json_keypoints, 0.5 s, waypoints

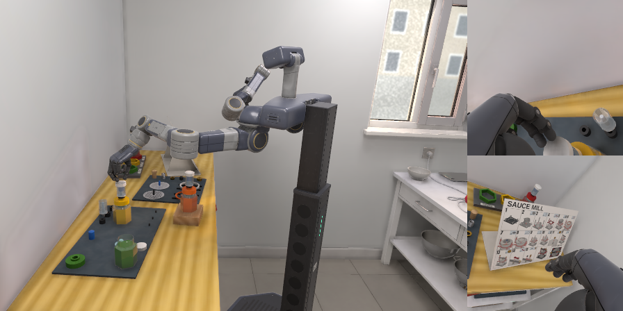R 416 -264 402, 0 0 -100, 100 0 0, 96, tips 15 -12 123, 21 106 124, 4 106 125, -13 107 122, -28 104 102. L 525 471 204, 0 -1 -100, -43 -90 1, 17, tips 15 -31 124, 23 -63 126, 6 -63 125, -10 -40 66, -21 -39 59. Base. Camera -525 1395 739, 48 -83 -30, -86 -51 6
{"right": {"points": [416.3, -263.4, 522.2, 358.0, -263.6, 402.4, 474.0, -263.6, 402.0], "thumb": [15.0, -12.1, 123.1], "index": [21.1, 105.7, 124.2], "middle": [4.0, 106.3, 125.3], "ring": [-12.5, 106.7, 121.6], "little": [-28.1, 104.4, 102.2]}, "left": {"points": [524.7, 471.9, 324.4, 516.9, 454.4, 204.5, 532.8, 487.8, 204.3], "thumb": [15.3, -30.7, 124.3], "index": [23.4, -62.6, 125.7], "middle": [6.3, -62.8, 125.5], "ring": [-9.9, -40.1, 65.8], "little": [-21.4, -39.3, 59.4]}, "base": [0.0, 0.0, 0.000]}

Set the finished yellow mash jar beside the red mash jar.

{"right": {"points": [416.3, -263.7, 522.0, 358.0, -263.7, 402.2, 474.0, -263.7, 401.9]}, "left": {"points": [515.6, 476.8, 326.3, 506.7, 444.9, 206.6, 534.3, 503.1, 206.4], "thumb": [15.3, -14.7, 124.3], "index": [23.4, -79.6, 125.7], "middle": [6.3, -78.8, 125.5], "ring": [-10.0, -40.1, 65.9], "little": [-21.2, -39.3, 59.5]}}
